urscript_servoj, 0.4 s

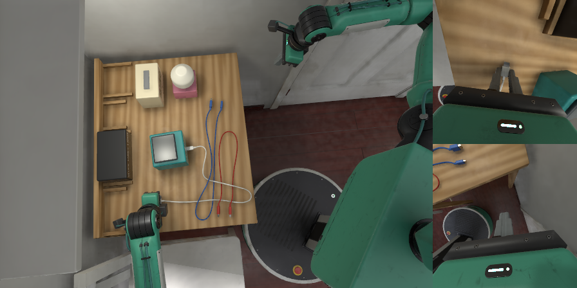R joints 44 80 -45 126 79 -80 18, 473 -381 129, 23 11 -97, 43 -90 0, 0. L joints 59 50 -71 103 72 -73 83, 595 226 17, 16 -24 -96, 53 -80 29, 18. Torso joints 561. Base. Camera 415 134 977, 11 -19 -98, -87 -50 0
servoj([0.7711, 1.3900, -0.7912, 2.1990, 1.3806, -1.3916, 0.3133]) # right
rq_move(255) # right
servoj([1.0333, 0.8788, -1.2345, 1.8026, 1.2559, -1.2654, 1.4530]) # left
rq_move(214) # left
set_torso([0.561])
set_base([0.000, 0.000, 0.0000])

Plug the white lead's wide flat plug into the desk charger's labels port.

servoj([0.7711, 1.3892, -0.7916, 2.1989, 1.3799, -1.3924, 0.3138]) # right
servoj([1.1292, 0.7416, -1.3288, 1.6952, 1.2344, -1.5276, 1.5106]) # left
rq_move(220) # left
